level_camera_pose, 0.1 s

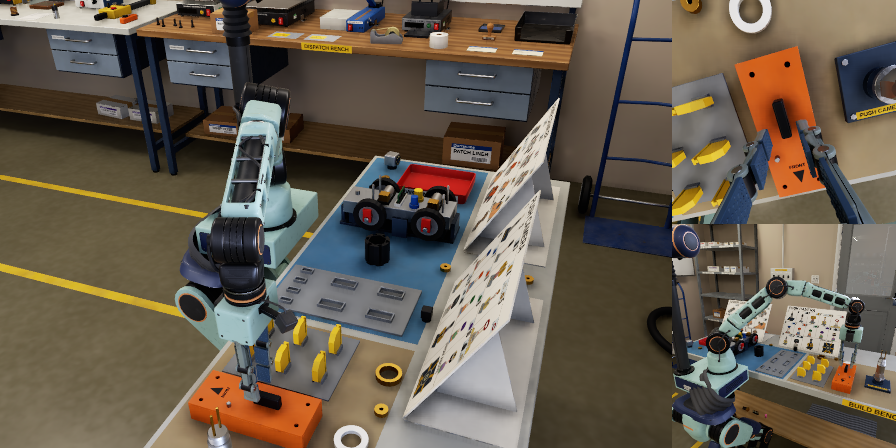R -153 756 760, 1 100 1, -36 1 -93, 35. Base. Camera 848, -1 51 86, 100 3 0
R462689440501600501464501407035 B500500500

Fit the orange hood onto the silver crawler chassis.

R462693439501600501464501407035
